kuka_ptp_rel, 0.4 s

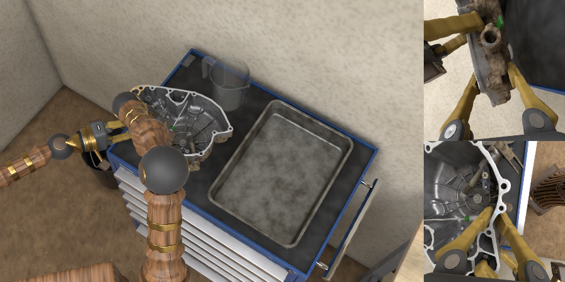R joints 149 10 11 98 -38 -64 -6, 469 -304 142, -8 -33 -94, -53 81 -24, 6. L joints 83 3 88 69 -25 -13 17, 542 -241 134, 18 -97 -16, -4 15 -99, 46. Torso joints 436. Camera -148 -283 1377, 43 -11 -89, -21 -98 2

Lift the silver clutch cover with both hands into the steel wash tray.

R: PTP_REL {A1 7.63, A2 3.96, A3 -5.55, A4 11.29, A5 -3.75, A6 4.57, A7 -0.79}
R: GRIP(0.0)
L: PTP_REL {A1 3.19, A2 -3.55, A3 -5.70, A4 6.72, A5 1.68, A6 11.55, A7 3.15}
L: GRIP(36.9)
